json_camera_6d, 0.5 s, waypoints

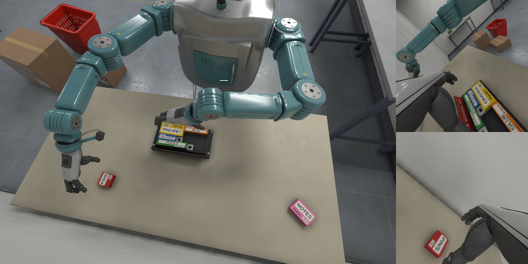R -379 149 643, 3 42 91, -26 88 -40, 91, tips 15 -6 124, 21 100 126, 4 99 126. L -63 -21 676, 3 41 91, 99 14 -9, 96, tips 16 32 111, 22 -126 111, 5 -126 112. Base. Camera 745, -4 -42 -91
{"right": {"position": [-0.379, 0.149, 0.643], "rotation": [0.964, 0.226, -0.139, -0.263, 0.880, -0.396], "gripper": 0.091, "thumb": [0.015, -0.006, 0.124], "index": [0.021, 0.100, 0.126], "middle": [0.004, 0.099, 0.126]}, "left": {"position": [-0.063, -0.021, 0.676], "rotation": [0.161, -0.904, 0.396, 0.987, 0.137, -0.088], "gripper": 0.096, "thumb": [0.016, 0.032, 0.111], "index": [0.022, -0.126, 0.111], "middle": [0.005, -0.126, 0.112]}, "base": [0.000, 0.000, 0.000]}

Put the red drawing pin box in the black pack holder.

{"right": {"position": [-0.379, 0.149, 0.643], "rotation": [0.964, 0.226, -0.139, -0.263, 0.880, -0.396], "gripper": 0.091, "thumb": [0.015, -0.007, 0.124], "index": [0.021, 0.100, 0.126], "middle": [0.004, 0.100, 0.126]}, "left": {"position": [-0.064, -0.021, 0.676], "rotation": [0.161, -0.903, 0.398, 0.987, 0.137, -0.089], "gripper": 0.096, "thumb": [0.015, 0.032, 0.110], "index": [0.022, -0.126, 0.111], "middle": [0.005, -0.126, 0.112]}, "base": [0.034, -0.003, 0.121]}
